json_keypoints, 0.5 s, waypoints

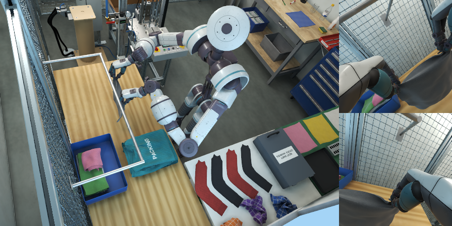R 615 -243 306, 31 14 -94, 92 -27 27, 0, tips 19 46 153, 30 61 154, 6 64 155. L 620 -25 295, 27 -5 -96, -95 16 -27, 0, tips 23 -47 153, 31 -66 156, 6 -62 153. Base. Camera 949 876 1669, -36 -44 -82, -90 39 19
{"right": {"points": [577.9, -259.1, 418.4, 606.0, -240.1, 302.9, 624.5, -245.6, 308.2], "thumb": [18.9, 46.4, 153.2], "index": [30.4, 60.5, 154.2], "middle": [6.3, 64.4, 155.2]}, "left": {"points": [587.7, -18.7, 410.7, 610.2, -23.2, 292.5, 629.2, -26.3, 298.0], "thumb": [22.6, -46.9, 153.1], "index": [31.4, -66.1, 155.9], "middle": [5.8, -61.7, 152.6]}, "base": [0.0, 0.0, 0.000]}

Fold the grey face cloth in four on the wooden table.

{"right": {"points": [578.1, -259.3, 418.1, 606.2, -240.5, 302.5, 624.6, -245.9, 307.9], "thumb": [25.0, 79.5, 138.8], "index": [28.3, 40.9, 145.0], "middle": [7.1, 52.4, 149.1]}, "left": {"points": [587.9, -18.5, 410.4, 610.4, -22.9, 292.2, 629.4, -26.0, 297.6], "thumb": [25.7, -79.8, 139.2], "index": [28.9, -40.9, 144.3], "middle": [6.4, -55.7, 149.3]}, "base": [0.0, 0.1, 0.000]}
